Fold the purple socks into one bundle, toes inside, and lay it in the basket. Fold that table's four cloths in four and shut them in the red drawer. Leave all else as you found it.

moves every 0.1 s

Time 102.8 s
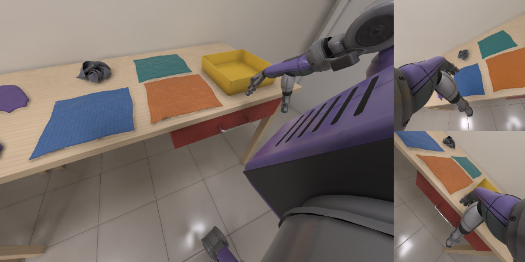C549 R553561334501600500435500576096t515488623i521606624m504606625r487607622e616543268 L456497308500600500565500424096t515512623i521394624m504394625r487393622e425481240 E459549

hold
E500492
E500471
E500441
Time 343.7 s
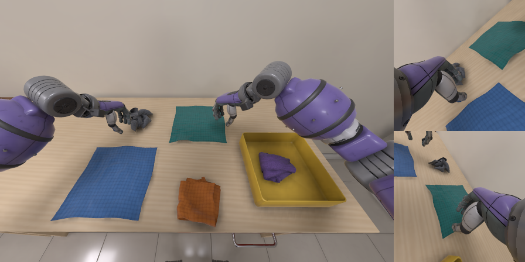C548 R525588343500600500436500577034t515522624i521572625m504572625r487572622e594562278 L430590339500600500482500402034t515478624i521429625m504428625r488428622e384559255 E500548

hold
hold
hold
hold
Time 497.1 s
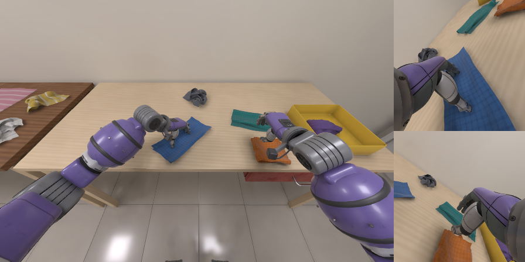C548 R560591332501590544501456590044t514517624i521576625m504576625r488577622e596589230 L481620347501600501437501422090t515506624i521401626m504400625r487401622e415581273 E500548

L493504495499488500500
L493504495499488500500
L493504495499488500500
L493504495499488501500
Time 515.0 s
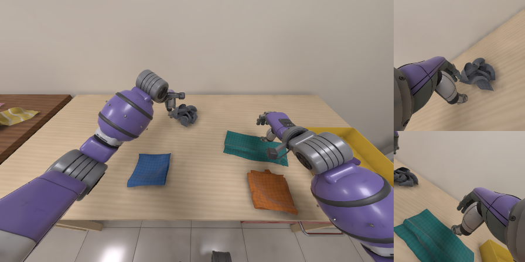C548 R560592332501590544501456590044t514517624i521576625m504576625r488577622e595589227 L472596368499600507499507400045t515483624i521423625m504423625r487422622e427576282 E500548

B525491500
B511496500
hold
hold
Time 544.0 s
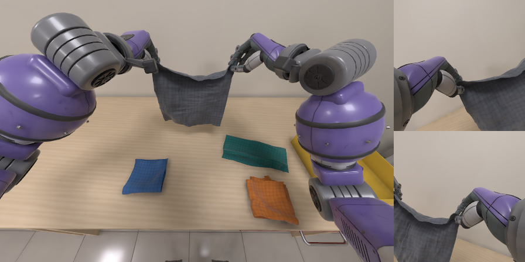C548 R527540349449570551499441581000t516543622i521558624m504557625r488555622e581582271 L470540350512580558499559419000t515462624i521447625m504446625r487451622e403557282 E500548

hold
hold
hold
hold
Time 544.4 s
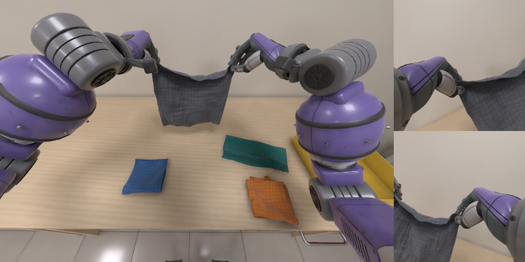C548 R527540349449570551499441581000t516543622i521558624m504557625r488555622e581582271 L470540350512580558499559419000t515462624i521447625m504446625r487451622e403557282 E500548

hold
hold
hold
hold
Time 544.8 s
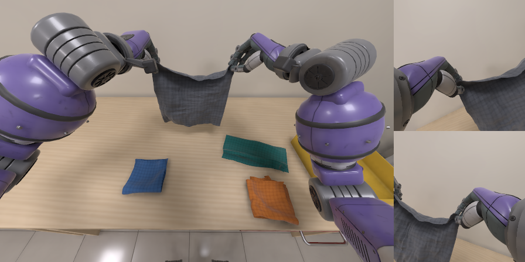C548 R527540349449570551499441581000t516543622i521558624m504557625r488555622e581582271 L470540350512580558499559419000t515462624i521447625m504446625r487451622e403557282 E500548

hold
hold
hold
B499502500
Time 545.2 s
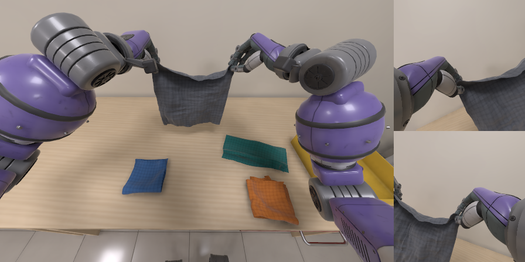C548 R527540349449570551499441581000t516543622i521558624m504557625r488555622e581582271 L470540350512580558499559419000t515462624i521447625m504446625r487451622e403557282 E500548

B498505500
B497508500
B496511500
B494514500
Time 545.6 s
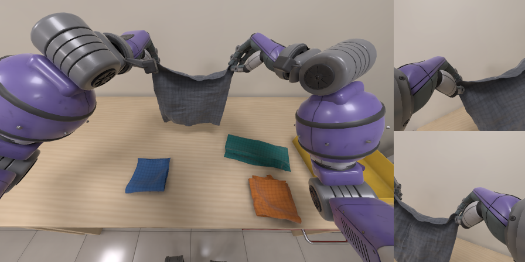C548 R527540349449570551499441581000t516543622i521558624m504557625r488555622e581582271 L470540350512580558499559419000t515462624i521447625m504446625r487451622e402557282 E500548

B493517500
B493519500
B492522500
B491525500
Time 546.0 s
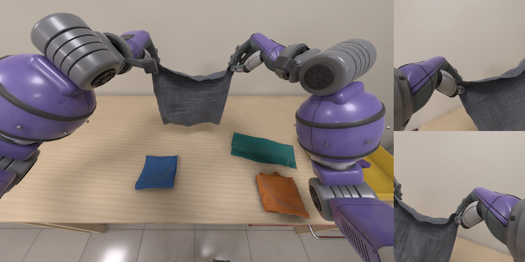C548 R527540349449570551499441581000t516543622i521558624m504557625r488555622e580582271 L470540350512580558499559419000t515462624i521447625m504446625r487451622e402557282 E500548

B490527499
B489529499
B488531500
B487532500
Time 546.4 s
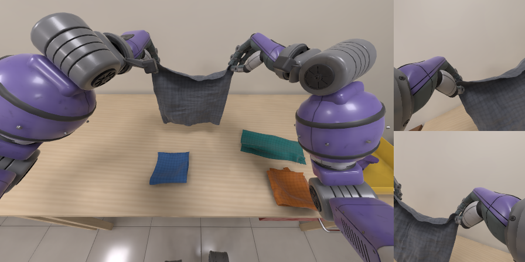C548 R527540349449570551499441581000t516543622i521558624m504557625r488555622e579582271 L470540350512580558499559419000t515462624i521447625m504446625r487451622e401557281 E500548

B487534500
B486537500
B486537500
B485538499
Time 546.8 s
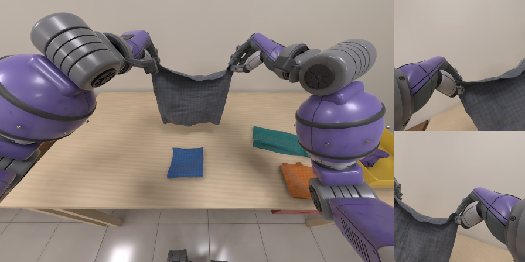C548 R527540349449570551499441581000t516543622i521558624m504557625r488555622e581582271 L470540350512580558499559419000t515462624i521447625m504446625r487451622e403557282 E500548

B485538499
B485539500
B485540500
B485540500
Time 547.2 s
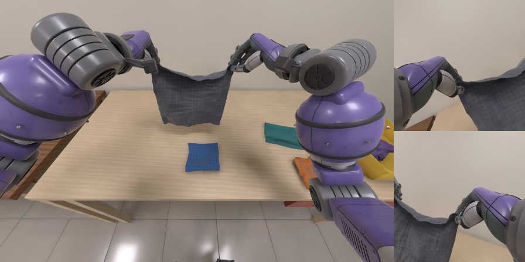C548 R527540349449570551499441581000t516543622i521558624m504557625r488555622e578582270 L470540350512580558499559419000t515462624i521447625m504446625r487451622e400557281 E500548

B485540500
B485540500
B485539499
B486537499
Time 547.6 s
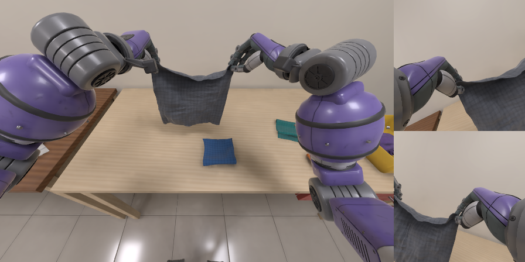C548 R527540349449570551499441581000t516543622i521558624m504557625r488555622e579582270 L470540350512580558499559419000t515462624i521447625m504446625r487451622e401557281 E500548

B486536500
B486536500
B487534500
B488533500
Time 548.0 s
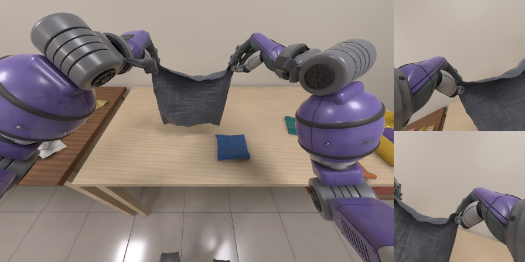C548 R527540349449570551499441581000t516543622i521558624m504557625r488555622e581582271 L470540350512580558499559419000t515462624i521447625m504446625r487451622e403557282 E500548

B489530500
B489528500
B490526499
B491524499
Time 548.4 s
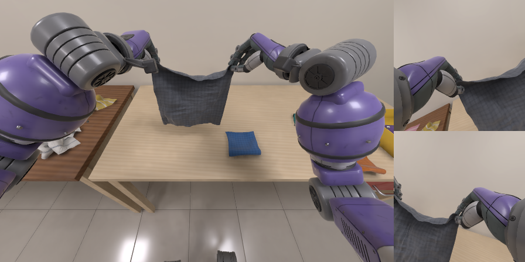C548 R527540349449570551499441581000t516543622i521558624m504557625r488555622e581582271 L470540350512580558499559419000t515462624i521447625m504446625r487451622e403557282 E500548

B492522500
B492520500
B493516500
B495513500
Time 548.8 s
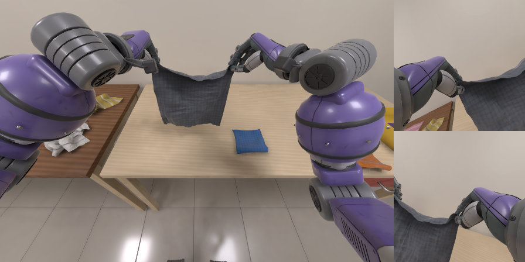C548 R527540349449570551499441581000t516543622i521558624m504557625r488555622e581582271 L470540350512580558499559419000t515462624i521447625m504446625r487451622e403557282 E500548

B496510500
B497507500
B499504500
hold
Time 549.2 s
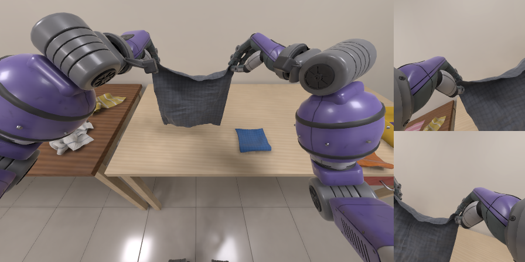C548 R527540349449570551499441581000t516543622i521558624m504557625r488555622e581582271 L470540350512580558499559419000t515462624i521447625m504446625r487451622e403557282 E500548

hold
hold
hold
hold
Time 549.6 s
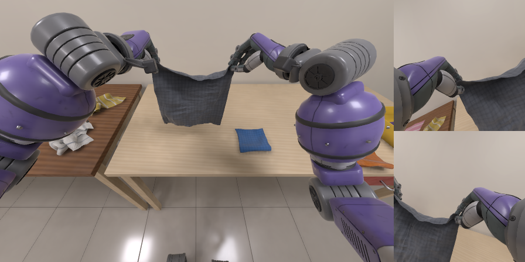C548 R527540349449570551499441581000t516543622i521558624m504557625r488555622e581582271 L470540350512580558499559419000t515462624i521447625m504446625r487451622e403557282 E500548

hold
hold
hold
hold
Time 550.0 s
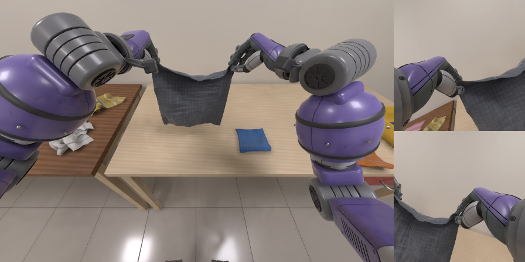C548 R527540349449570551499441581000t516543622i521558624m504557625r488555622e581582271 L470540350512580558499559419000t515462624i521447625m504446625r487451622e403557282 E500548

R500500501 L500500501
R500500506500501499500 L499500506
R499501512 L498501512
R499502519499502498500 L496503519499499501500
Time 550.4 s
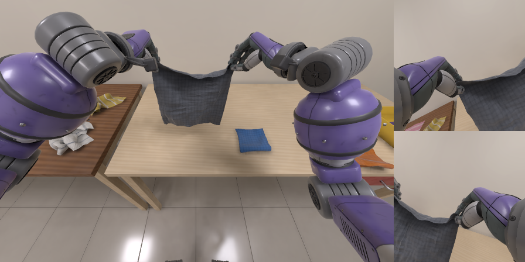C548 R527540352450570551499441581000t516543622i521558624m504557625r488555622e580581273 L469540353512580558499559419000t515462624i521447625m504446625r487451622e403557282 E500548

R498504524498503497500 L496505524
R498506526499503497500 L496506525499499501500
R498508524499503497500 L496508524499499501500
R499509522499503497500 L498509522499499502500
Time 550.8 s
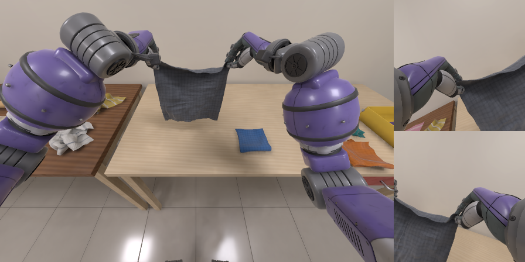C548 R527543362456573551500443582000t516543622i521558624m504557625r488555622e577578277 L468543363510582557499557418000t515462624i521447625m504446625r487451622e406557284 E500548

R499509522499503497500 L498510522499499501500
R500511522499502498500 L498512521499499501500
R500513521498502498500 L499514521498500501500
R500517520498501499500 L500516520498500500500e505501503
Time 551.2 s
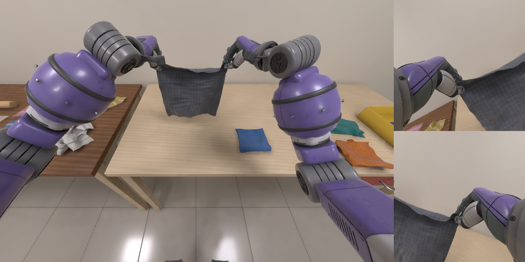C548 R527548371460576551501445583000t516543622i521558624m504557625r488555622e574577280 L467548372508583555499555416000t515462624i521447625m504446625r487451622e409558286 E500548

R500519518498500500500 L500518518498500500500
R500519510 L500519511
R500517502499501500500 L500518502499500500500
R500515491498501500500 L500515491499500500500
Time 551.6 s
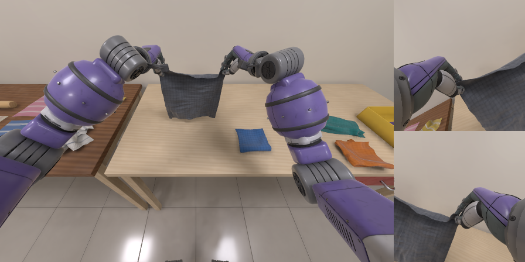C548 R527556376460578549501447585000t516543622i521558624m504557625r488555622e572578279 L467556377508585553499553415000t515462624i521447625m504446625r487451622e410560286 E500548

R500514483 L500514483498500500500
R501515477499500500500 L500514477
R500514475499500500500 L500513474499500500500
R500514475498500500500 L500514475499500500500
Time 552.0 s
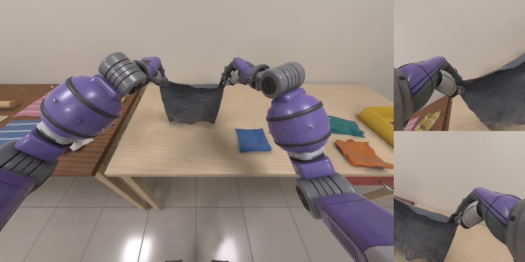C548 R527562369460578548502448586000t516543622i521557624m504557625r488555622e575584272 L467562369508586551499551414000t515462624i521447625m504446625r487451622e407564281 E500548

R500514476 L500515477e489506487
R500515479 L500516479499500500500
R500516481 L500516480
R500517481501499500500 L500517480500500500500
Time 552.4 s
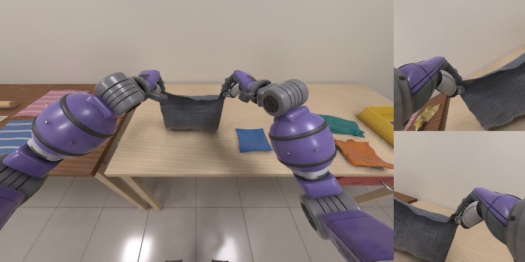C548 R527569358460579547502450586000t516543622i521557624m504557625r488555622e577590264 L467569358508586550499551414000t515462624i521447625m504446625r487451622e402567275 E500548

R500517481 L500517481501500500500
R500517481501500500500 L500517481
R500517481 L500517481
R500517481501500500500 L500517482501500500500
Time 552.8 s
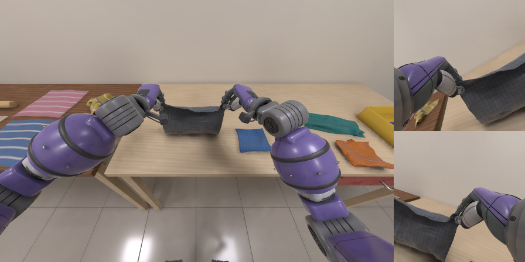C548 R526576349460578548501448585000t516543622i521557624m504557625r488555622e578595254 L467576350508585551499552414000t515462624i521447625m504446625r487451622e399571269 E500548

R500517481 L500517481
R500517482 L500516481e493505486
R500517482 L500517482e494503486
R500517481 L500517481e495504486
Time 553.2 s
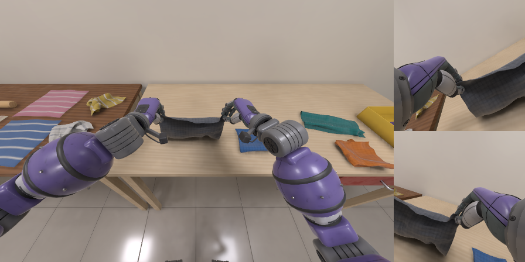C548 R526583341460578549501447585000t516543622i521557624m504557625r488555622e579598243 L467583342508585552499552415000t515462624i521447625m504446625r487451622e397574262 E500548

R500516480499500500500 L500516481499500500500
R500517481 L500517481
R500516482499500500500 L500516481499500500500
R500516481498500500500 L500516480498500500500
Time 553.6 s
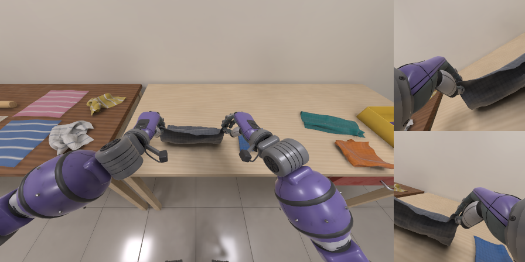C548 R526590333460578548501448586000t516543622i521557624m504557625r488555622e580600232 L467590333508585551499552414000t515462624i521447625m504446625r487451622e395576256 E500548

R500515481 L500515482
R500513485 L500512485
R500509489499500500500 L500509489499500500500
R500505495 L500505494
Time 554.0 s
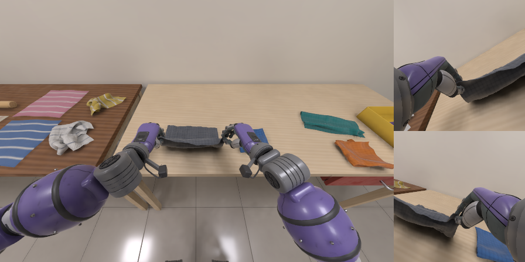C548 R526596326460579547502450586000t516543622i521557624m504557625r488555622e580600223 L467596327508586550499550413000t515462624i521447625m504446625r487451622e393577251 E500548

R500502499
hold
hold
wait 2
R500500504497499499500 L500501506498499500500
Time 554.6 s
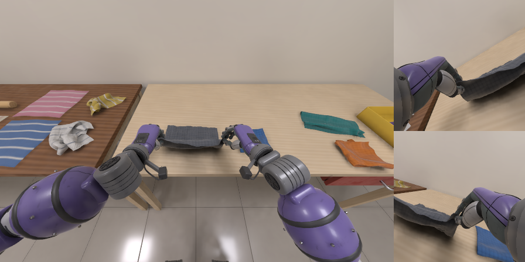C548 R526596326460579546501450587000t516543622i521557624m504557625r488555622e580600223 L466596326508586550499550413000t515462624i521447625m504446625r487451622e393578251 E500548

R500500510494499499500 L500501512495499500500
R500500516491499499500 L500500519492499500500e506495519
R499500519489499499500 L499501522490498500500e507494523
R499501521488498498500 L499501523489498500500
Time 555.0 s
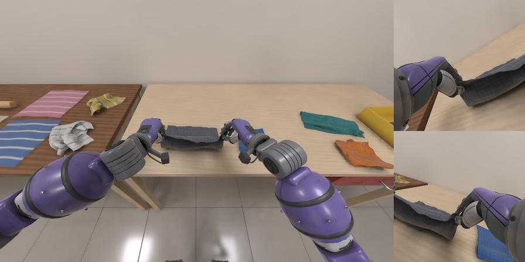C548 R526597331460585536499461592000t516543622i521557624m504557625r488555622e581599235 L466597333507591540501540408000t515462624i521447625m504446625r487451622e396576258 E500548

R499501521488498498500 L499502523489498500500
R500501521488498498500 L499502523489498500500
R499502520487499498500 L499503522489498499500
R499503521487499498500i500498500 L499504523488499499500
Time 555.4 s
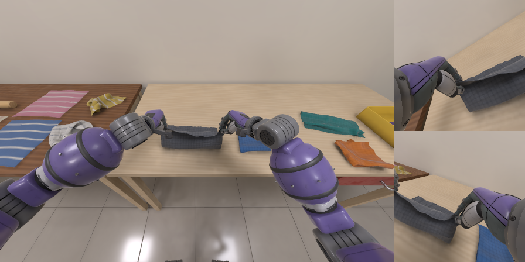C548 R526598339462590520496477597000t516542622i521557624m504557625r488555622e580595251 L466598341506596526503526404000t515462624i521447625m504446625r487451622e401575267 E500548

R498505521488499498500 L499505522488499499500
R499507521488499498500 L499507522488499500500
R499510521487499498500i500497499m500499499 L499510522487499500500
R499513520487500498500 L499513521487499499500
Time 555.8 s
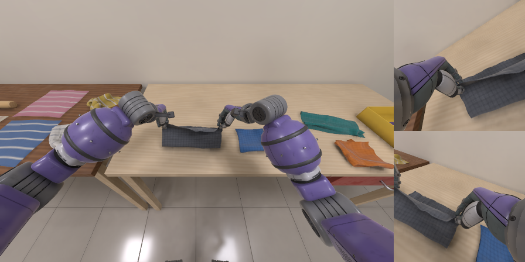C548 R526600347464593502494496600000t516542622i521557624m504557625r488555622e576590265 L466601350506599508505508400000t515462624i521447625m504446625r487451622e408573276 E500548

R499514519488500497500m500499500 L499514519488499499500
R499515518488499497500 L499515517488500499500
R499515516489499497500 L499516515489500499500
R499517513489500497500 L499518514489500499500
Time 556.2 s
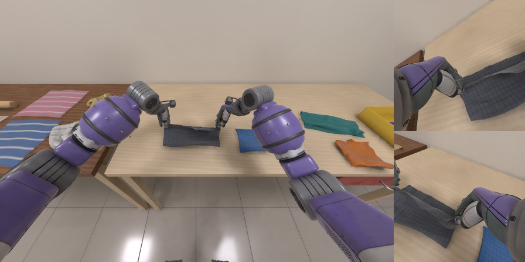C548 R525608355468593482493517598000t516542622i521557624m504557625r488555622e570584275 L466608358508599487505486401000t515462624i521447625m504446625r487451622e416571283 E500548

R499518512490500497500r500499500 L499518513489500499500
R499516509492500498500 L500516510491500500500
R500512505494500498500 L500511506495500500500
R500506502 L499506502498499500500
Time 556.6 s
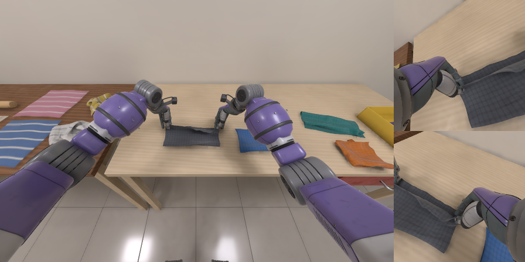C548 R525614358471591469494530595000t516542622i521557624m504557625r488554622e565580281 L466615362508596473505473404000t515462624i521447625m504446625r487451622e423569287 E500548

hold
R500500500 L500500500500500500500
hold
hold
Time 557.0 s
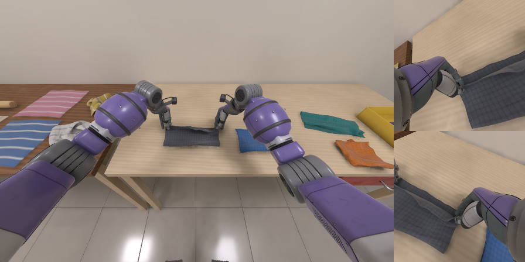C548 R525615359471591469494531595000t516542622i521557624m504557625r488554622e565579282 L465615362508596473506472404000t515462624i521447625m504446625r487451622e423569288 E500548

hold
hold
hold
R500501500499502501500
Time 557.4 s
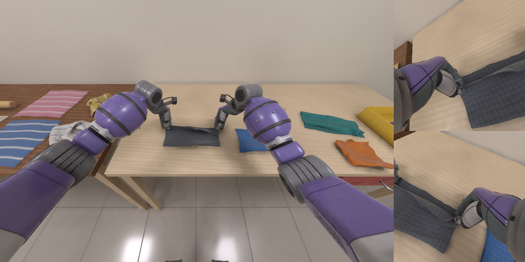C548 R525615359471591469495531595000t516542622i521557624m504557625r488554622e565579282 L466615362508596473506472404000t515462624i521447625m504446625r487451622e423569288 E500548

R501501500499505501500 L500500501498500500500
R501501500498508502500 L500500501497500500500
R502501501498510502500 L500500501497500500500
R502501501498511503500 L500501501496500500500
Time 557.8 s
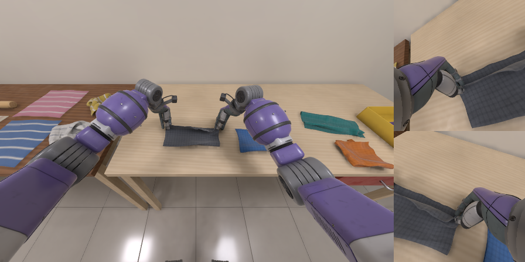C548 R526615359464589471505533594000t516542622i521557624m504557625r488554622e565580281 L465615362508595469506469405000t515462624i521447625m504446625r487451622e424569289 E500548

R502500500498511503500 L500501502496500499500
R502501500498511502500 L500501502496500499500
R502501500498511502500 L499501501496500500500
R502501501498511503500 L499501501496500500500
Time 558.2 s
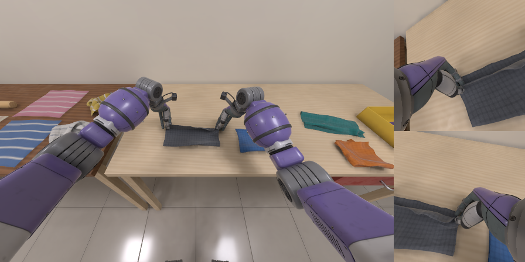C548 R526615359456586475520536591000t516542622i521557624m504557625r488554622e565582279 L465616363509593463505463407000t515462624i521447625m504446625r487451622e427567291 E500548

R502501501498511503500 L500501501497500500500
R501502500498511502500 L500500502497500500500
R501501500498510502500 L500501501496500500500
R501501500498508502500 L500501501
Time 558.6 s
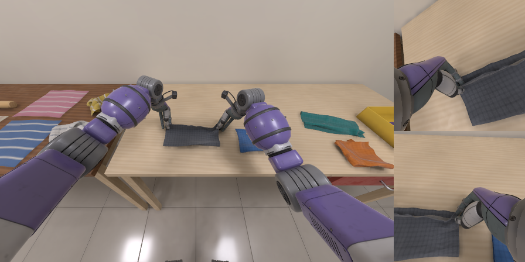C548 R527616360450584480532540586000t516542622i521557624m504557625r488554622e564584278 L465616363509590458505458410000t515462624i521447625m504446625r487451622e430565293 E500548

R501501500499506502500 L500500501498500500500
R501500500499504501500
R500500500
hold
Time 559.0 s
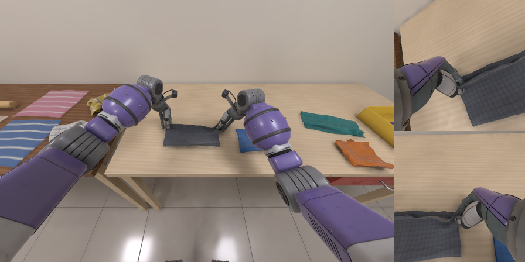C548 R527616360448583481535541584000t516542622i521557624m504557625r488554622e563584278 L465616363509590457505457410000t515462624i521447625m504446625r487451622e431564293 E500548

hold
hold
hold
hold
hold
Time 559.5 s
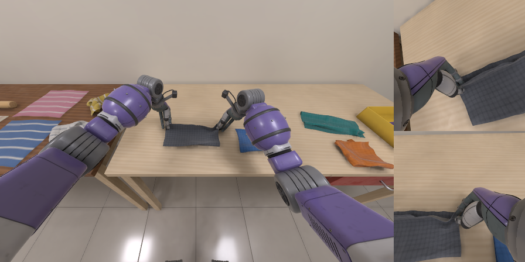C548 R527616360448583481535541584000t516542622i521557624m504557625r488554622e563584278 L465616363509590457505457410000t515462624i521447625m504446625r487451622e431564293 E500548

hold
hold
R500500501501500499500 L500500501501500500500
R501499504505499496500t500502500i499498500r500501500 L500500502505500500500t500501500i500499500m500499500r500499500
R502499507508498493500t500496501i500501500m500502500r499504500 L500500504509500501500t500502500i500498500m500498500r500495500e488504494
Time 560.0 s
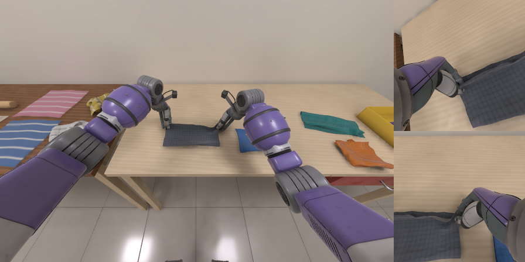C548 R527616360450585483536538585000t516542622i521557624m504557625r488554622e563584277 L465616364509591460505460409001t515462624i521446625m504446625r487451622e430565292 E500548

R501499507508498493500t500491502i500505501m500505500r500508500 L500501505510500501500t500507500i500492500m500492500r500490500
R500499505506499495500t500491502m500504501r500507500 L500501505508501501500t500503500i500496500m500496500r500491500
R500500504506499495500t499489502i500508501m500507501r500509500 L500501504507501501500t500507500i500492500m500492500r500490500
R500500504506499495500t500495500i500503500m500503500r500503500 L500499504507500501500t500503500i500496500m500497500r500494500
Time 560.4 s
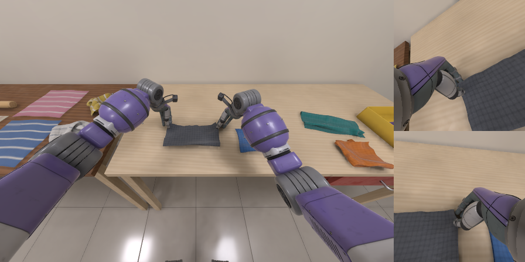C548 R528616363458590491537526589015t515532624i521562625m504562625r488563621e564585277 L465616366507596472505472404012t515467624i521440625m504439625r487440622e426567290 E500548

R500500504505500495500t500493500i500506500m500507500r500507500 L499500504507500501500t500508500i500492500m500492500r500491500
R500500504505500496500t500499500i500501500m500501500r500501500 L500500504507500500500t500503500i500497500m500497500r500496500
R499499504505499496500t500494500i500506500m500506500r500506500 L500500504507500501500t500507500i500493500m500493500r500493500
R500499504505499495500t500498500i500502500m500502500r500502500 L500499504507500501500t501503500i500497500m500498500r500497500
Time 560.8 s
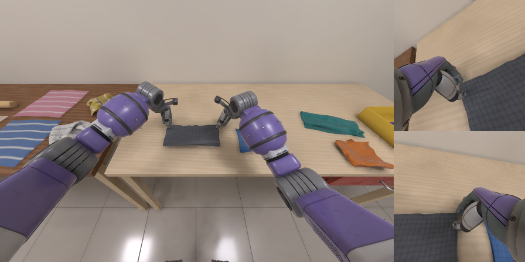C548 R528616365464593497538518591024t515527624i521566625m504566625r488567621e564586276 L465616368507598481505480402024t514473624i521434625m504433625r487433622e424569288 E500548

R500499504506500495500t500492500i500507500m500507500r500507500e503500499 L500499504507500501500t501507500i500493500m500493500r500493500
R500499503505500495500t500498500i500502500m500502500r500502500 L500498504507500501500t500503500i500497500m500497500r500497500
R500493503504497494500t500493500i500507500m500506500r500506500 L500493503507501501500t500507500i500493500m500493500r500493500
R499486503504493493500m500505500r500505500 L501487502506501501500
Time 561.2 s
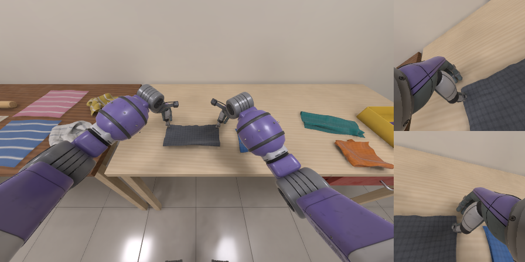C548 R528615367472596504537507593037t515521624i521573625m504573625r488573622e565585276 L465615370505600492505492400038t515479624i521426625m504426625r487426622e422570287 E500548

R498480502504492493500t500495500 L500481500506501501500
R497478501503492493500 L500477499506501501500
R496473501504492493500 L500473499506502501500
R497472500504493493500 L501472499506502501500
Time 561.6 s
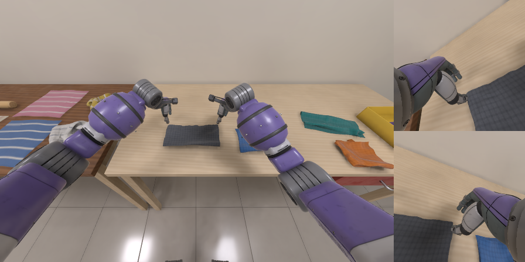C548 R527605368482598507525498597045t515517624i521577625m504577625r488578622e566582279 L465605371503600502503502400045t515483624i521423625m504423625r487422622e419569286 E500548

R497474499504493493500 L501475499505501501500
R497479499504493494500 L501480499505501501500
R498490500502496496500 L500489500503501501500
hold
